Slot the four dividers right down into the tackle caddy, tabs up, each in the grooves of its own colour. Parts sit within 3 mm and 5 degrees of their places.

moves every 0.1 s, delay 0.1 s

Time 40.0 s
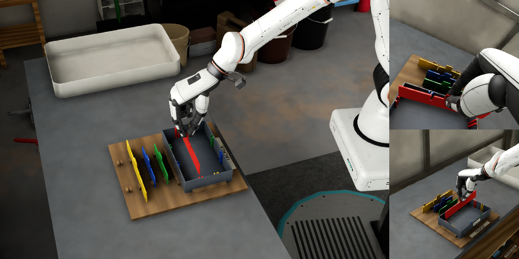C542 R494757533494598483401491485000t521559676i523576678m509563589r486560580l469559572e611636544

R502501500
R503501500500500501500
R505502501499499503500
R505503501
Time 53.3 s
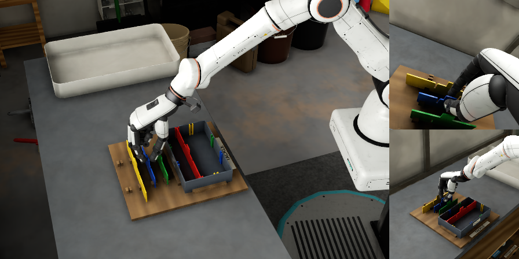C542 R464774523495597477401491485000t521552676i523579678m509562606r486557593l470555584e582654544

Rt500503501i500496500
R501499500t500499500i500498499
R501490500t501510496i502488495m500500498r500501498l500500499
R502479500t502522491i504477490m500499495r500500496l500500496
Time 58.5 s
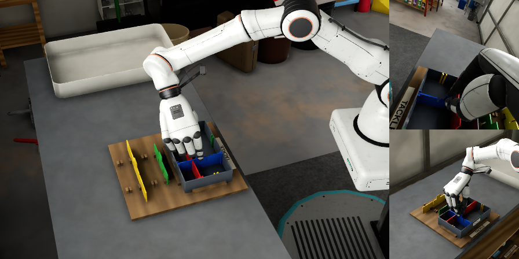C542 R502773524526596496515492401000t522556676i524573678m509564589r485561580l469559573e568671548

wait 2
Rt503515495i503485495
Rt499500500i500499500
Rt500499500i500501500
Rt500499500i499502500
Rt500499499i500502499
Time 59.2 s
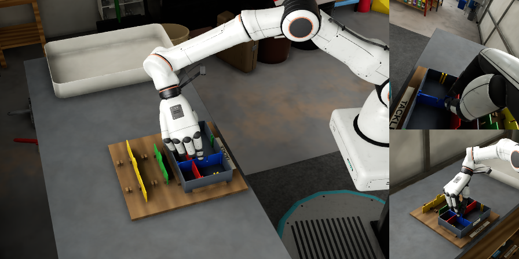C542 R502773524526597497515492401000t521554676i524575678m509564589r485561580l469559573e568671548

Rt500498499i499502499
Rt500494500i499509499m500498504r500499502l501498503
Rt500493501i499510500m500497506r500497509l501497505
Rt500496501i499507501m500498511r500499507l501497508
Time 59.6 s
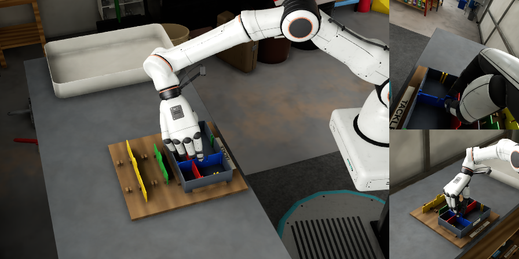C542 R502773524526597497515492401000t521551675i523577677m509564590r485561580l469559573e568671548

Rt500500501r500499504l500499505
R501493500m500500505r500500503l501500503
R501481500m500500503r500500503l501500502
R496473500500505500500m500500503r500500503l501500502
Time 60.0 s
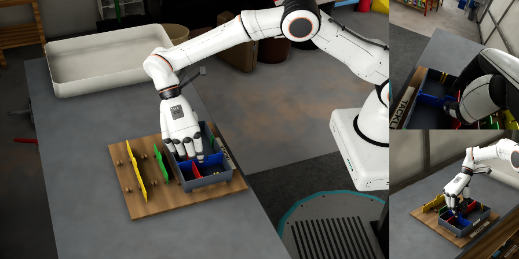C542 R502771524526597497515493401004t521548677i522585678m509561601r486558588l469556581e569669548

R487472500500514500500m500500503r500500503l500500503
R478480499500523501500m500501503
R470491498499530501500r500499502l501500502
R465499498499535501500r500499502
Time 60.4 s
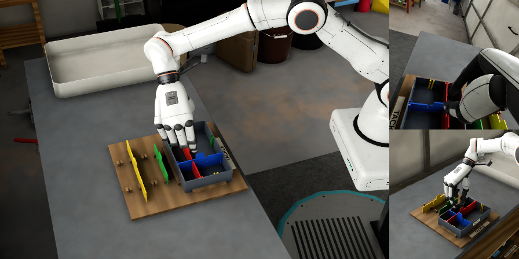C542 R494761523524597491490493401003t521548677i522585678m509562604r486558592l469556584e573665550

R463501498500537502500
R465501497500537503500
R464500497500538504500
R464500496501537504500
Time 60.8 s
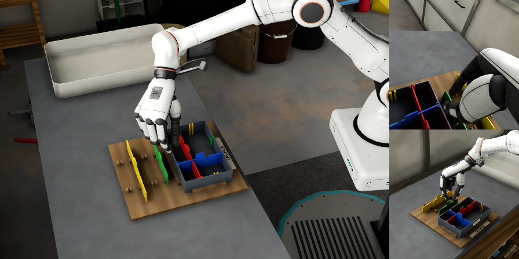C542 R477761522516596479439493421004t521548677i522585678m509562605r486557593l470556584e577659550

R464500496501537504500
R465501496501536504500
R470502496502532503500
R476506496502526502500
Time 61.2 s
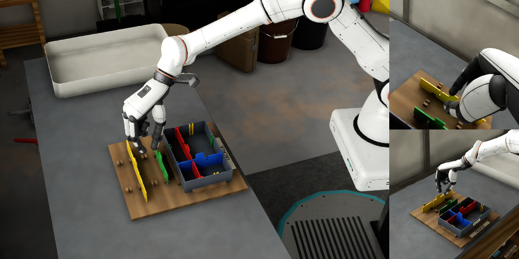C542 R463761521504597475409493459003t521548677i522585678m509562605r486557593l470556584e580656547

R484514497501517503500
R492518499501508503500
R498512499501503501500
R501504500501501501500
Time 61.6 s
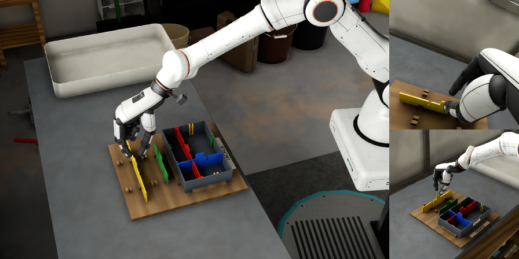C542 R455767521496597477402492484003t521548677i522585678m509562605r486557593l470556584e579657543

hold
hold
R500507500
R500513500
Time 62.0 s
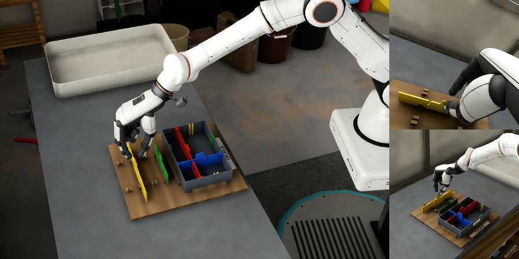C542 R455767520495597477402491485003t521548677i522585678m509562605r486557593l470556584e579657542

R500515500
R501514500t500503500i500498500
R501510500t500505500i500496500
R501505500t500505500i500496500
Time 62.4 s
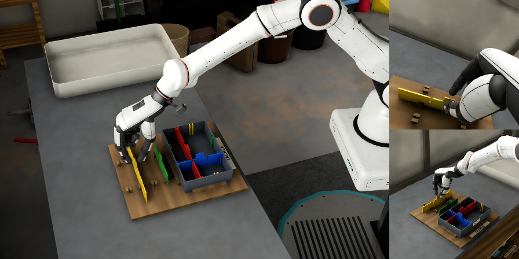C542 R454773520495597478402492485003t521549677i522584678m509562605r486557593l470556584e577659542

Rt500505500i501495500
Rt500505500i501495500
Rt500505500i501495500
Rt500505500i501495500
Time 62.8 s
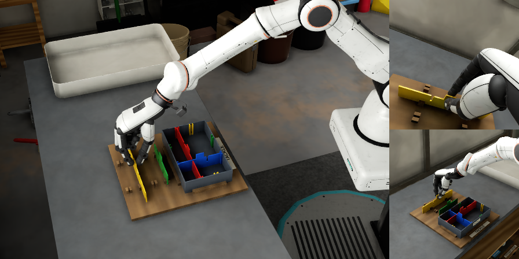C542 R454774520495597478402491485000t522555677i523579678m509562605r486557593l470556584e577660542

R501499500t501507497i501493497
R501491501500500499500t502519492i503481492m500500496r500500496l500500497
R501481501500500498500t503530487i505471486l501500496
R500470501501500496500t503531486i505470486m500500495r500500496
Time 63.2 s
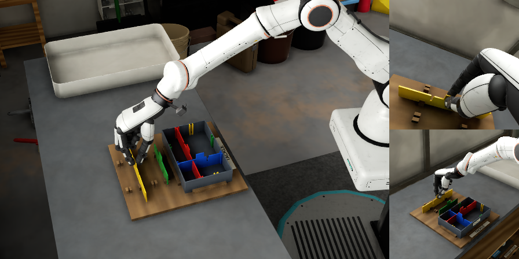C542 R454771520496597477401492485000t522558676i523576678m509562603r486557591l470556583e578658542

R500464500502500493500m500500495r500500496l501501496
R502466502502504492500r500501496
R507472504501512494500i504470486m500500496r500501496l501501497
R512479505501519495500m500500496r500501496l500501497
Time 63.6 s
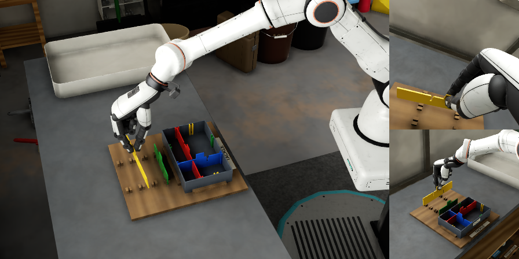C542 R455758520503598479401500487000t522559676i525576678m509562598r486557587l470557579e580656542

R514487504501521497500
R513496504501520498500t504529488m500500496r500501496l500501497
R513501504501520499500m500500496r500501496l500501497
R512501504502520500500
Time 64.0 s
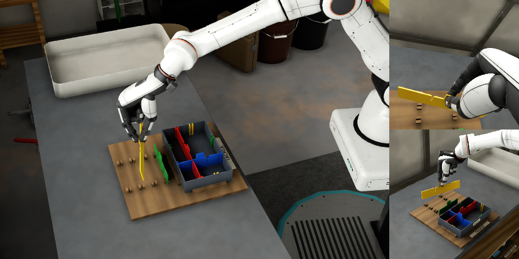C542 R460752522501597477401505516000t521559676i524576678m509562594r486558583l469558575e588649539

R513500504502520500500t504530487m500501497r499502498l500501498
R513500504502520500500
R513501504501520500500
R515501504501523499500
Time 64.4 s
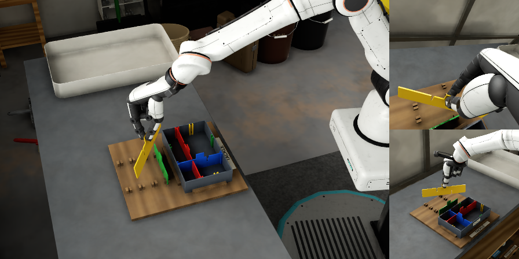C542 R464751524495598479411505545000t521558676i524576678m509563590r486560580l469559572e594645536

R517501505501527499500
R519501505502531500500
R520501505502534500500
R521501505501535499500
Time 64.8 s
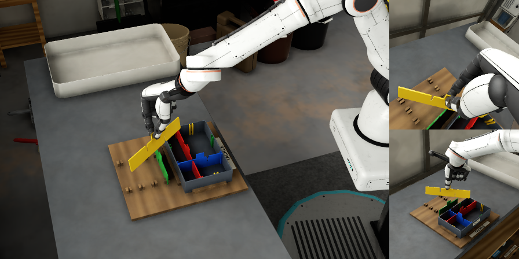C542 R471751526487598483436505577000t521558676i524576678m509564589r486560580l469559572e596643532

R522502505501535498500
R523502505500535498500
R522502505500535498500
R521503505500535498500
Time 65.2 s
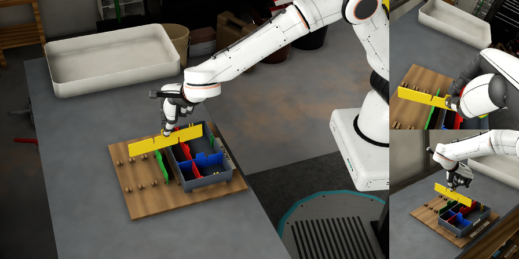C542 R480751528481598492484505599000t521558676i524576678m509564589r486560580l469559572e594646527

R521503505500536498500
R522503505500536498500
R521503505499535497500
R521503505499535497500
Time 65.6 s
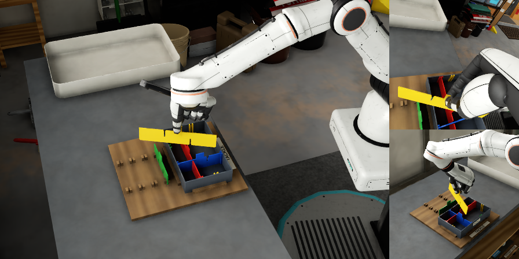C542 R490751531481598505544505590000t521558676i524576678m509564589r486560580l469559572e585654524

R520503506499535498500
R520503506499535499500
R521502506498535499500
R520503506498534498500t505530487m500501500r500501499
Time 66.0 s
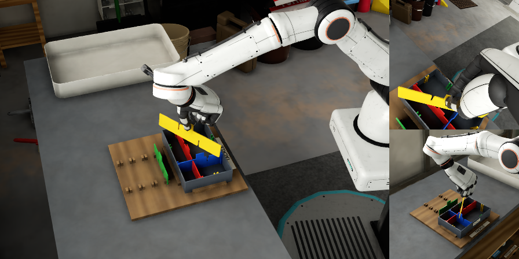C542 R497751534485598512580505560000t521558676i524576678m509564589r486560580l469559572e580658525

R517505505499531496500
R512511504500523493500
R506517502501513489500
R501518500501505489500
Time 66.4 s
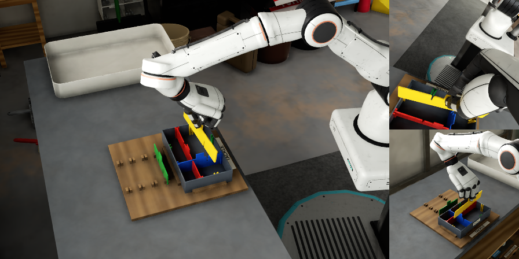C542 R504753536496599517598500520000t521558676i524576678m509564589r486561579l469559572e574664529

R500512499500501494500
R502505500
hold
hold
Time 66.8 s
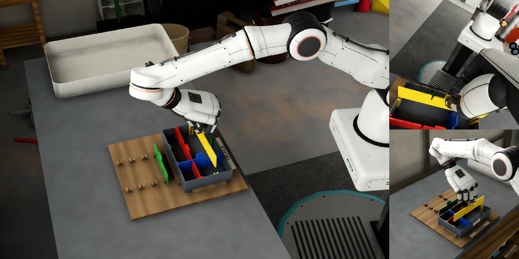C542 R505757536507598517598490515000t521558676i524576678m509564589r486561579l469559572e568673529

hold
R501502499500500499500
R501504498
R502505499500500499500
